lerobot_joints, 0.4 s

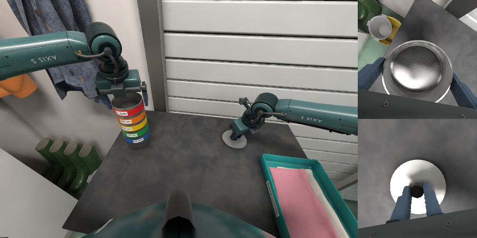R joints 84 54 -101 102 -105 64 -148, 497 -244 30, 23 8 -97, 35 -94 1, 22. L joints 104 41 -94 103 -92 88 -108, 497 173 204, 24 5 -97, 17 -99 -1, 110. Torso joints 399. Base. Head 0 43. Camera 112 0 492, 73 0 -68, 0 -100 0
{"right_j1.pos": 83.8, "right_j2.pos": 54.0, "right_j3.pos": -100.6, "right_j4.pos": 102.2, "right_j5.pos": -104.8, "right_j6.pos": 63.7, "right_j7.pos": -148.5, "right_grip.pos": 20, "left_j1.pos": 103.7, "left_j2.pos": 41.1, "left_j3.pos": -94.4, "left_j4.pos": 103.3, "left_j5.pos": -92.4, "left_j6.pos": 88.3, "left_j7.pos": -108.4, "left_grip.pos": 100, "t1.pos": 398.9, "forward.pos": 0.0, "left.pos": 0.0, "turn_left.pos": 0.0, "pan.pos": 0.0, "tilt.pos": 43.1}

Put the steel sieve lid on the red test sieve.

{"right_j1.pos": 85.3, "right_j2.pos": 54.5, "right_j3.pos": -99.8, "right_j4.pos": 103.2, "right_j5.pos": -103.5, "right_j6.pos": 65.4, "right_j7.pos": -148.7, "right_grip.pos": 0, "left_j1.pos": 104.4, "left_j2.pos": 41.0, "left_j3.pos": -93.8, "left_j4.pos": 103.0, "left_j5.pos": -91.7, "left_j6.pos": 89.2, "left_j7.pos": -108.6, "left_grip.pos": 100, "t1.pos": 399.1, "forward.pos": -0.1, "left.pos": -0.1, "turn_left.pos": 0.0, "pan.pos": -0.1, "tilt.pos": 43.0}
